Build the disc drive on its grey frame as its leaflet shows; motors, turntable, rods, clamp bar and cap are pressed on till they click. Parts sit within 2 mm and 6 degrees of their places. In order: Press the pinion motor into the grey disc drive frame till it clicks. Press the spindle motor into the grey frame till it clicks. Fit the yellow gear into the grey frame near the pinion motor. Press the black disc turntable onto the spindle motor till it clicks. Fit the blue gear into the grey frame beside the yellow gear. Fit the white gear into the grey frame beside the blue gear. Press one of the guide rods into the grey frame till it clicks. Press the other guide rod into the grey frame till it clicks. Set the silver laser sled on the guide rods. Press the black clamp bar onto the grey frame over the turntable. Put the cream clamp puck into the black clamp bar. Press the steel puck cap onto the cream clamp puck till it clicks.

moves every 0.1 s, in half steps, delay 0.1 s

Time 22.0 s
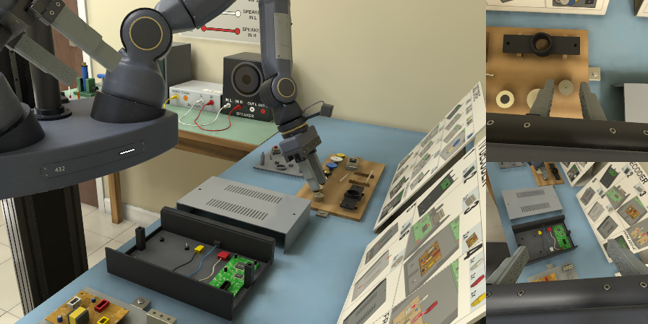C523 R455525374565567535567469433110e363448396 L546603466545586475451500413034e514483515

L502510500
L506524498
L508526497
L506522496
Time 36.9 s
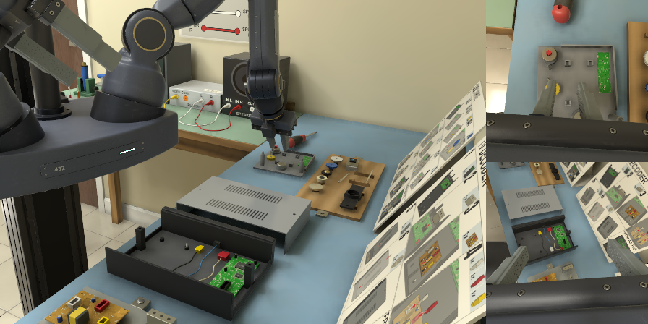C523 R455525374565567535567469433110e364447396 L532602521528585545585500447038e509479521

L594500420498552502500
L594500420498552500500
L585502426498548500500
L566504442498538500500
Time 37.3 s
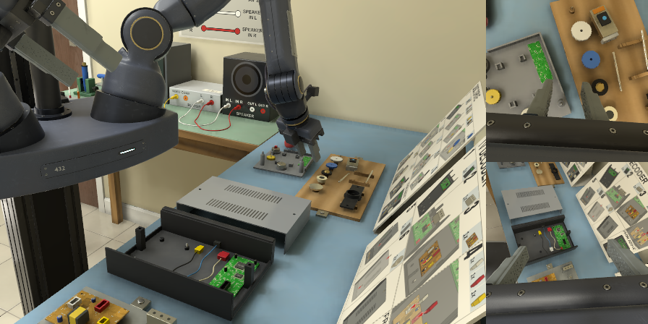C523 R455525374565567535567469433110e364447396 L552603504541586531560500420039e513481516

L543504463500524500500e510514495
L517502483500512500500
hold
hold
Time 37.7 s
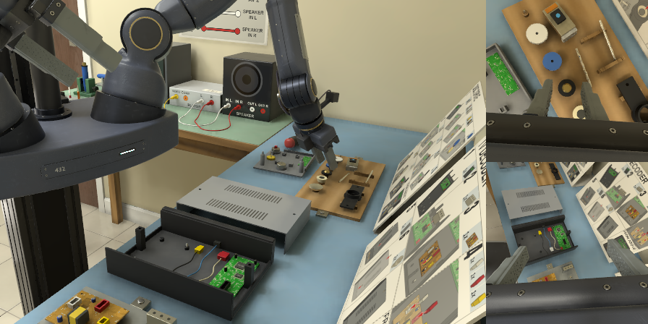C523 R455525374565567535567469433110e363448396 L557603499544586526551500414039e514483515

hold
L502510502
L506522504
L506526504
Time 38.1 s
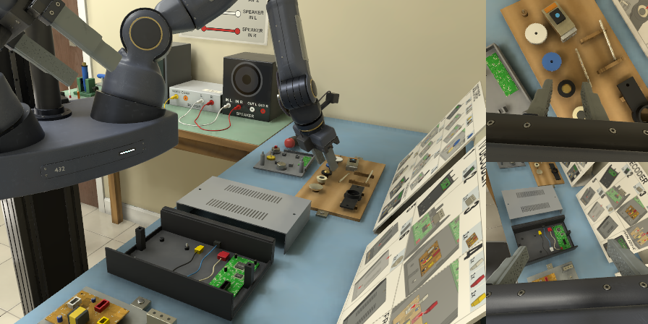C523 R455525374565567535567469433110e363448396 L558606500544586526551500414039e515485515

L504520504
L502510502
hold
hold
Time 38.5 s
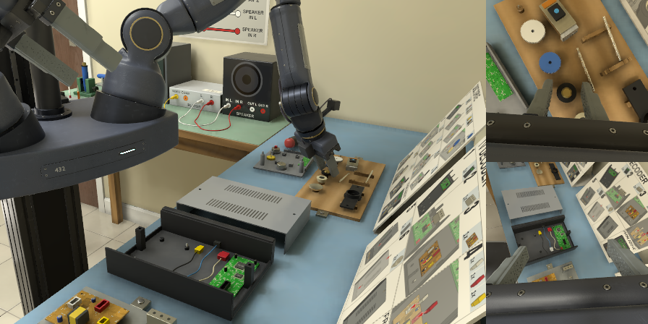C523 R455525374565567535567469433110e363448396 L559609500544586526551500414039e517488515

L498498500498500500461
hold
hold
hold
hold
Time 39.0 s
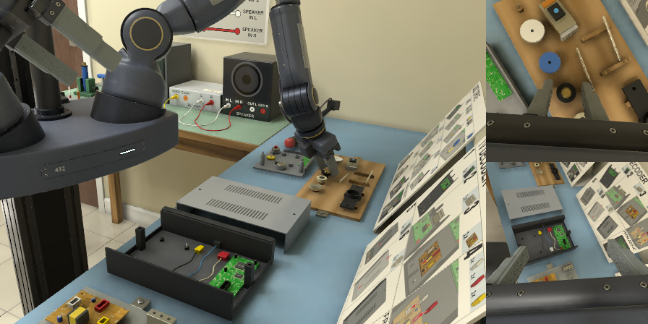C523 R455525374565567535567469433110e363448396 L559609500544586526551499414033e517488515

hold
hold
hold
L498480502
L496460502
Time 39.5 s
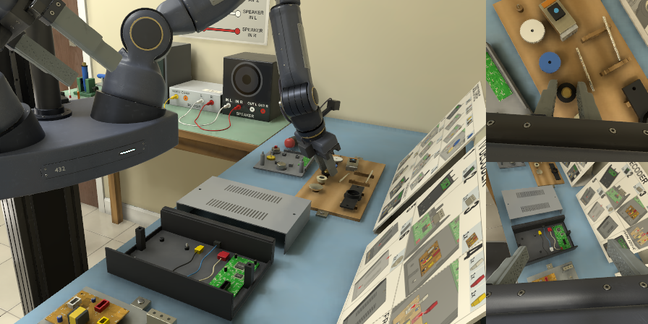C523 R455525374565567535567470433110e363448396 L559608500544586526551499414026e516486515

L490444501500504498500
L480444507500510498500
L453462519502528500500
L422486531502544500500
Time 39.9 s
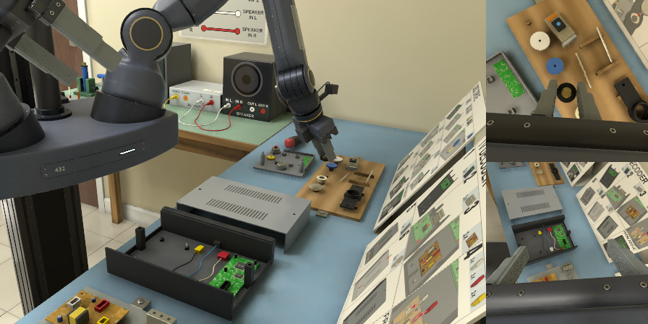C523 R455525374565567535567470433110e363448396 L554598502547586522542500409026e508476518

L401498538500556500500
L395502539500560502500
L414510528500548502500
L439520518500534500500
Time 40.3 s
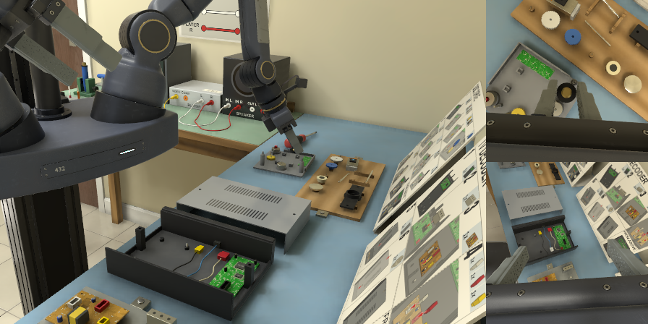C523 R455525374565567535567469433110e363448396 L536598509551586505509500400026e500473529

L467524508498520500500
L488524503
L498516502
hold
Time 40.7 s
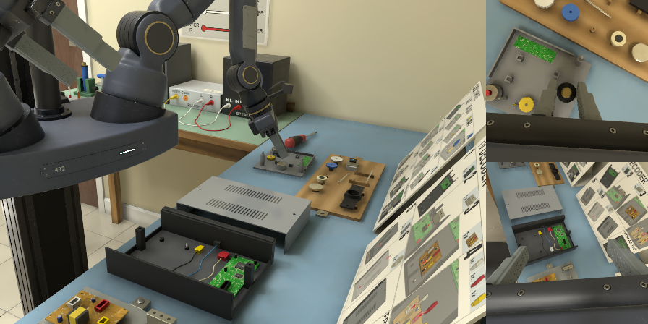C523 R455525374565567535567470433110e364448396 L530603511551586498496499400026e498479538

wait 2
L500500500
L500502500
L500504500
L500504498
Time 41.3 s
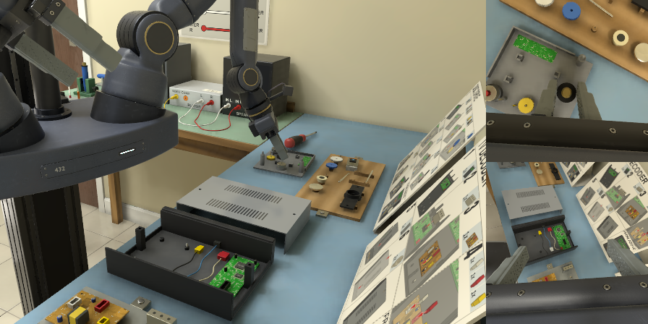C523 R455525374565567535567469433110e364448396 L531604511551586498497499400026e499479539

L500506498
L500508500
L498508502
L498510500
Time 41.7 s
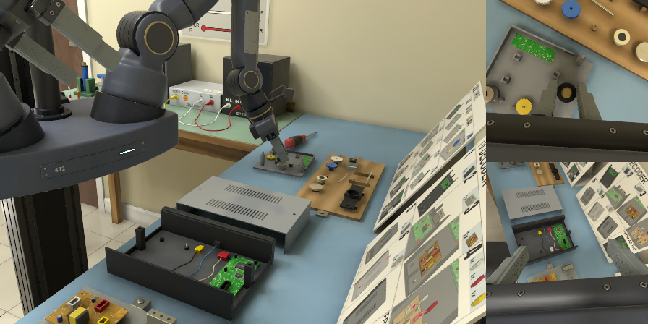C523 R455525374565567535567469433110e364448396 L531605511551586498497499400026e500482539

L498510500
L498508500
L500510500
L500514500
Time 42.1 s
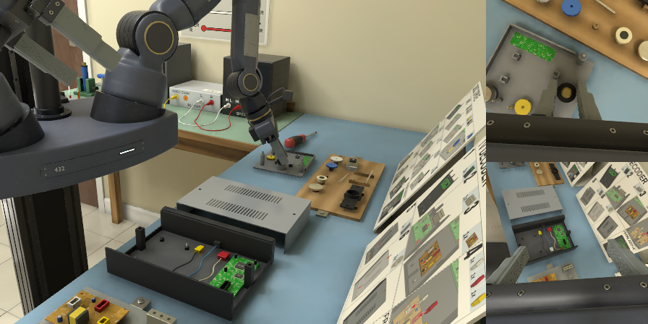C523 R455525374566567535567469433110e364448396 L531606510552586498497500400026e501483540

L500518500
L500500500500500500500
hold
L500498500
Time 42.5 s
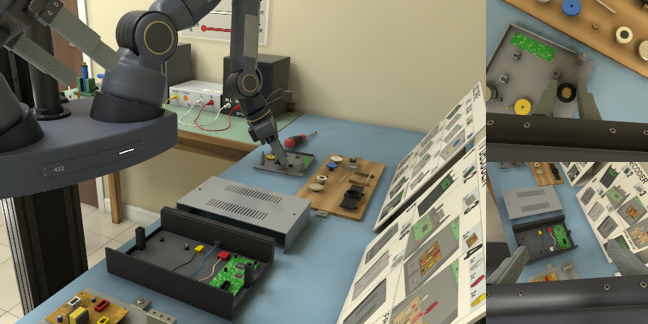C523 R455525374566567535567469433110e364448396 L531607511552585498497500400026e501483540

hold
hold
hold
L498498500500500502510
L498498500500500502508
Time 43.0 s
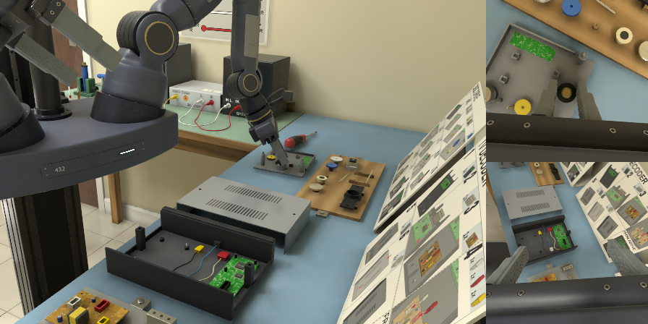C523 R455525374565567535567469433110e364448396 L531607510552586498497500400026e501483540

hold
hold
hold
hold
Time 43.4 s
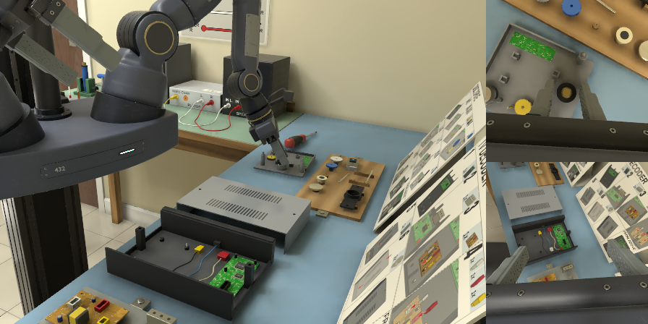C523 R455525374565567535567469433110e364448396 L531607510551586498497500400034e501483540

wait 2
L498482500
L498466500
L508456501500496498500
L524460500500492498505
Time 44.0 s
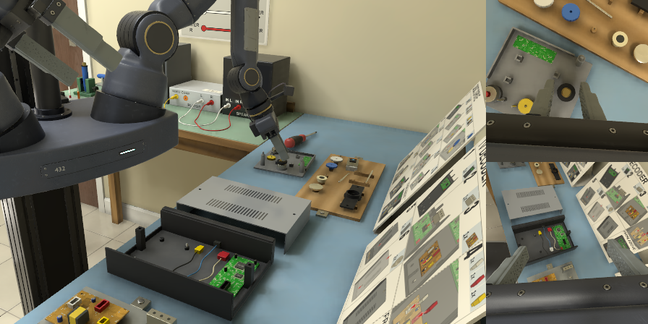C523 R455525374565567535567469433110e364448396 L531602510551586498497500400034e499479538

L558474500500484498500
L590490500500476500500
L610498499500470500500
L612498497500468498500
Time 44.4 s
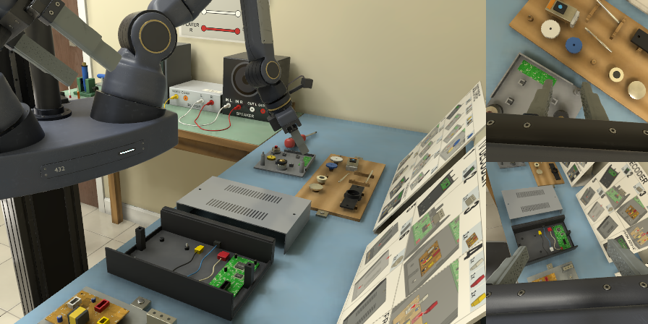C523 R455525374565567535567469433110e364448396 L546598510551586505510500401039e499474530

L590506498500474498500
L556516500500484498500
L524522504502492500500
L506522502
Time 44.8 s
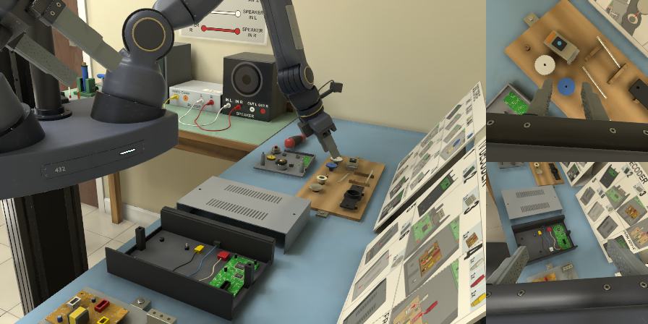C523 R455525374565567535567469433110e363448396 L563601510550585514527500404039e509478520

L498512500
hold
hold
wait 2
L500510502
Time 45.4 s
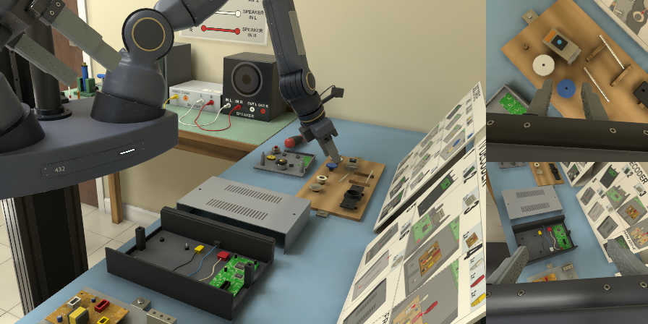C523 R455525374565567535567469433110e363448396 L563603510550585514527500404039e510480520

L504520504498500498500
L506522504
L506516502
hold
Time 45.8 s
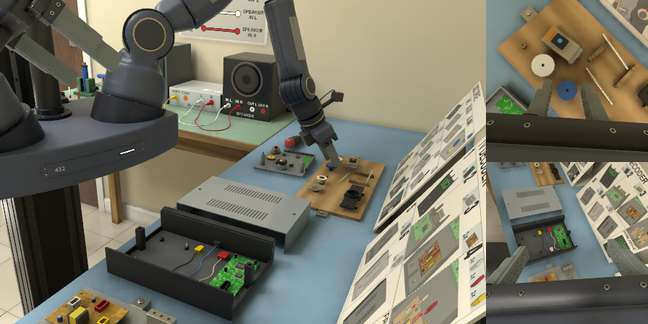C523 R455525374565567535567469433110e363448396 L564606511551585514527500404039e512483522

hold
hold
L498498500500500500460
hold
hold
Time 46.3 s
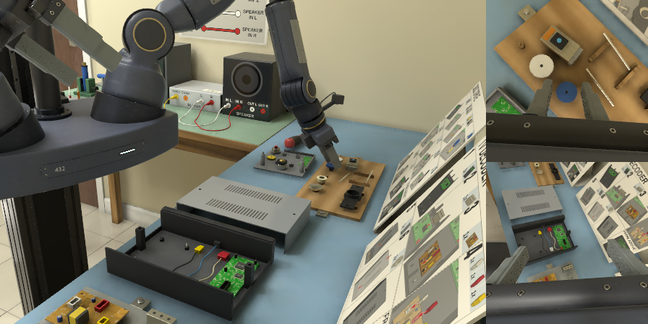C523 R455525374565567535567469433110e363448396 L564608510551585514527500404039e513485522

hold
hold
hold
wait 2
L498484502
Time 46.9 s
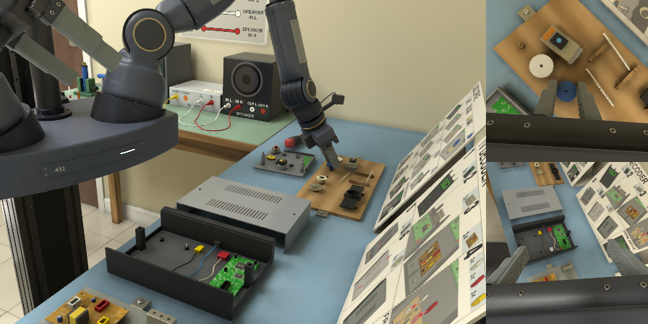C523 R455525374565567535567469433110e363448396 L564608510551585514527500404027e513485522

L496470502
L490464505500496500500
L479466511500488500500
L454478525500472500500
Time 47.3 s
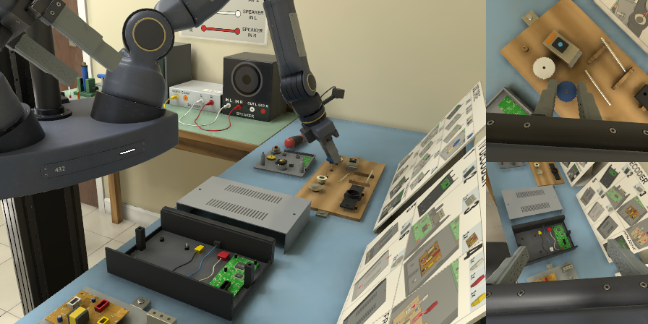C523 R455525374565567535567469433110e363448396 L564603511551585514528499404027e510480521

L427492539500458500500
L410498550500448500500
L400498553500444500500
L396498555502440500500
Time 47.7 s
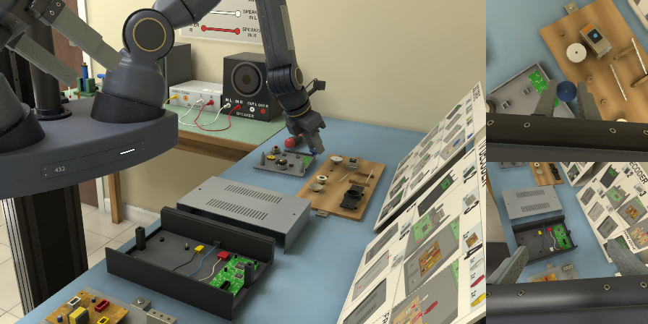C523 R455525374565567535567469433110e363448396 L548600520544585529557499418027e506476523

L394500555502440502500
L407506548500446502500
L423512539500458500500
L452514525500474500500
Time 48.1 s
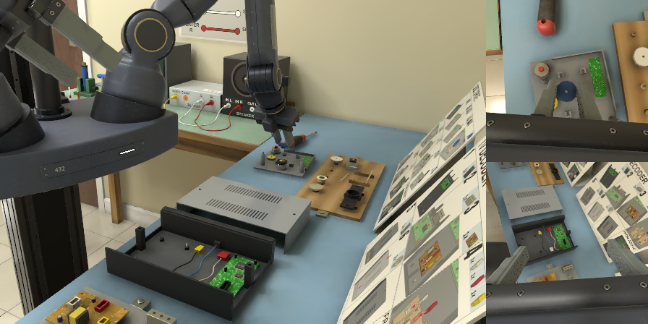C523 R455525374565567535567470433110e364448396 L530601529530585543583500444027e504475524

L477514513500488500500
hold
L498502500
L500500500500500500500
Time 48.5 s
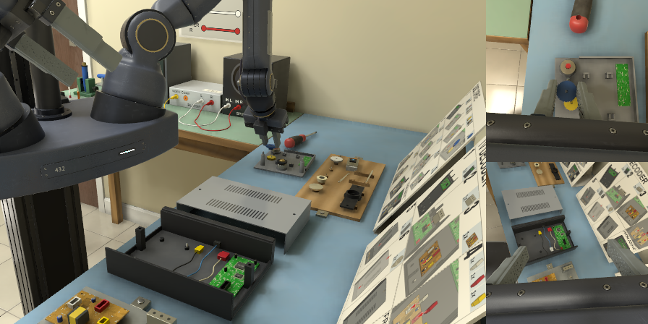C523 R455525374565567535567470433110e364448396 L523603533524585547589500455027e506478526

hold
hold
L498500498
L498504496
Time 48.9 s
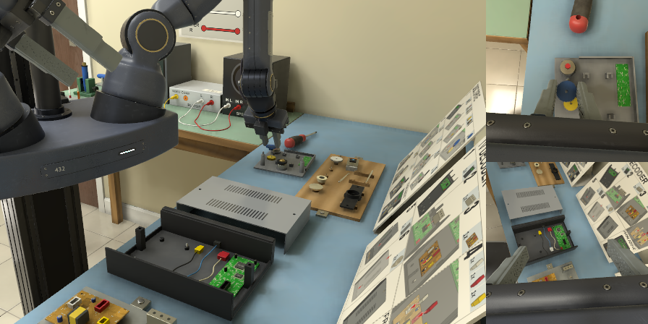C523 R455525374565567535567469433110e364448396 L523604533524585547589500455027e506478526

L498506496
L498506498
L498506498
L498506500
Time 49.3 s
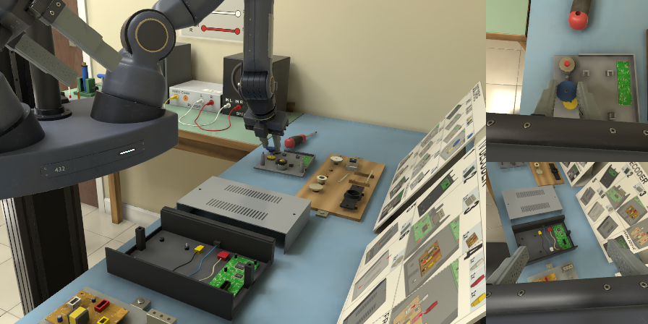C523 R455525374565567535567469433110e364448396 L523605532524585547589500455027e507480526

L498508500
L496498500
L498492500
hold
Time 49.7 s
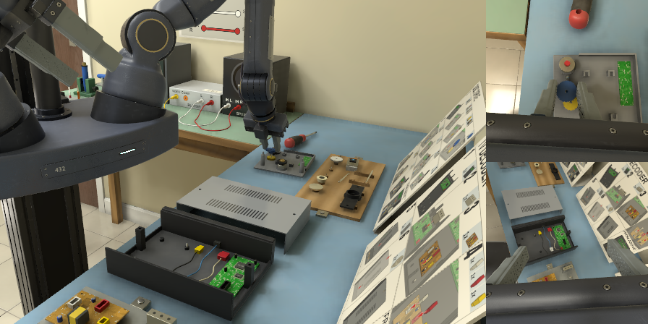C523 R455525374565567535567470433110e364448396 L523605532524585547589500455027e508481526

hold
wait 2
L498500500
L496504500
L496506500
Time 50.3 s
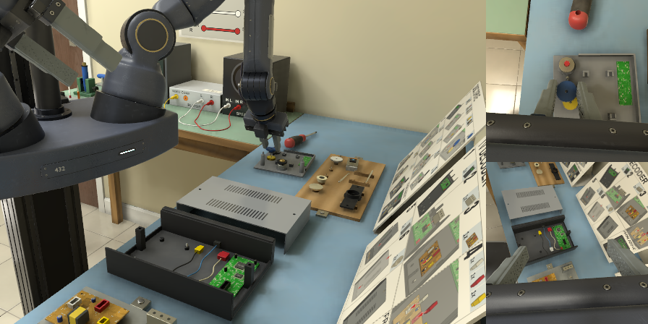C523 R455525374565567535567469433110e364448396 L523605532524585547589500455027e507480526

L498508500
L498508500
L498508500e503512510
L496506500e501514516
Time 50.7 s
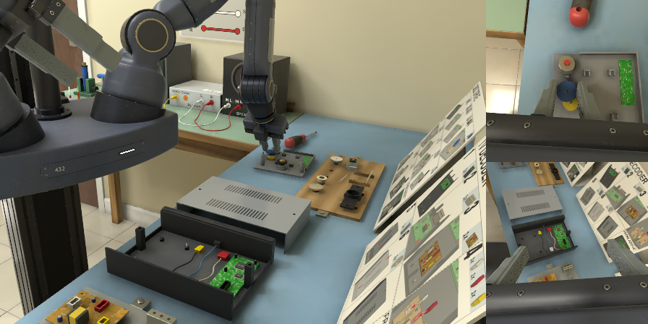C523 R455525374565567535567469433110e364448396 L523607532524585547589500455027e509482527

L496506500e501514516
L498508500e501514516
L498510500e501516516
Le499512514
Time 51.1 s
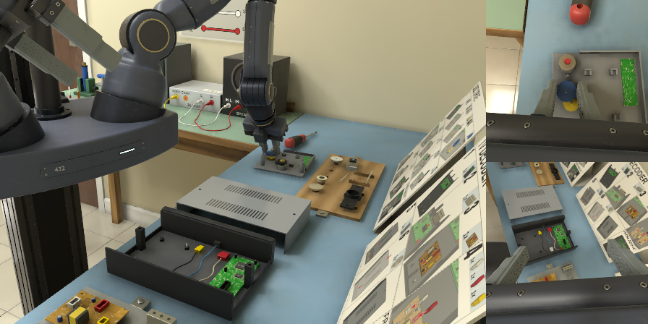C523 R455525374565567535567469433110e364447396 L523609532524585547589500455027e509485530

L498498500e500498496
hold
L498498500500500500500
hold
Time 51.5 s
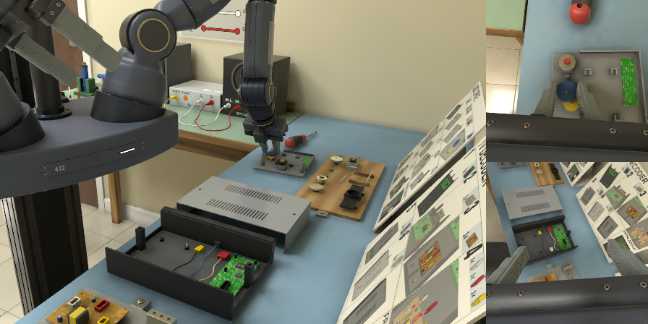C523 R455525374565567535567470433110e364447396 L523609532524585547589500455027e509485530

hold
hold
L498498502500500500510
L498498502500500500508
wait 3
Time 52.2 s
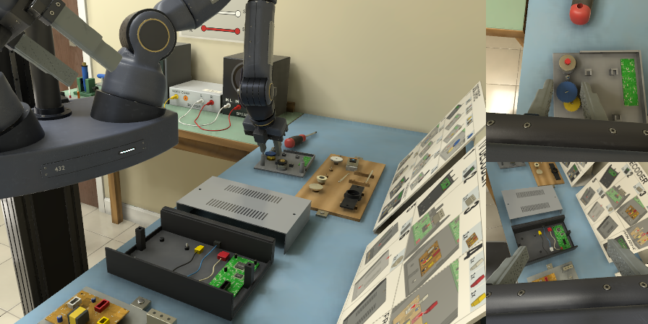C523 R455525374565567535567469433110e364447396 L523609532524585547589500455037e509485530

hold
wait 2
L498500500
hold
hold
